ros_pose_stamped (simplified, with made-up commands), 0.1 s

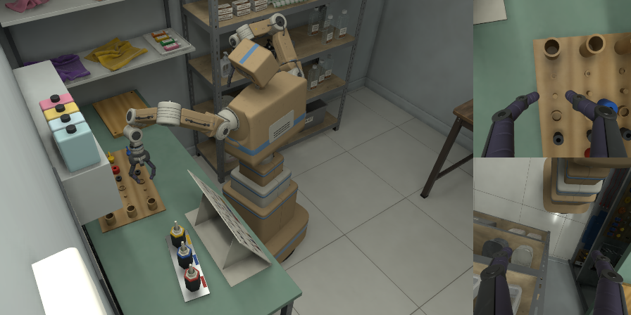R 314 -146 238, 0 0 -100, 0 100 0, 126, tips 0 -74 146, 0 74 147. L 195 610 106, -20 9 -98, 38 93 1, 42, tips 0 30 146, 0 -29 147. Base. Camera -976 1237 1400, 50 -53 -68, -73 -68 -1
right_pose: {position: {x: 0.3141, y: -0.1458, z: 0.2381}, orientation: {x: 0.000, y: -1.000, z: 0.001, w: 0.000}}
right_gripper: {position: 0.1261}
right_thumb: {thumb_x: 0.0000, thumb_y: -0.0744, thumb_z: 0.1461}
right_index: {index_x: 0.0000, index_y: 0.0737, index_z: 0.1467}
left_pose: {position: {x: 0.1952, y: 0.6103, z: 0.1063}, orientation: {x: -0.192, y: -0.975, z: -0.024, w: 0.108}}
left_gripper: {position: 0.0422}
left_thumb: {thumb_x: 0.0000, thumb_y: 0.0298, thumb_z: 0.1460}
left_index: {index_x: 0.0000, index_y: -0.0290, index_z: 0.1466}
base: {forward: 0.0000, left: 0.0000, turn_left: 0.000}

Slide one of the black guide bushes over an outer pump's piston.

right_pose: {position: {x: 0.3142, y: -0.1458, z: 0.2380}, orientation: {x: 0.000, y: -1.000, z: 0.001, w: 0.001}}
right_index: {index_x: 0.0000, index_y: 0.0736, index_z: 0.1468}
left_pose: {position: {x: 0.2498, y: 0.5942, z: 0.0916}, orientation: {x: -0.204, y: -0.973, z: -0.026, w: 0.104}}
left_thumb: {thumb_x: 0.0000, thumb_y: 0.0299, thumb_z: 0.1460}
left_index: {index_x: 0.0000, index_y: -0.0289, index_z: 0.1465}
base: {forward: 0.0001, left: 0.0000, turn_left: 0.000}
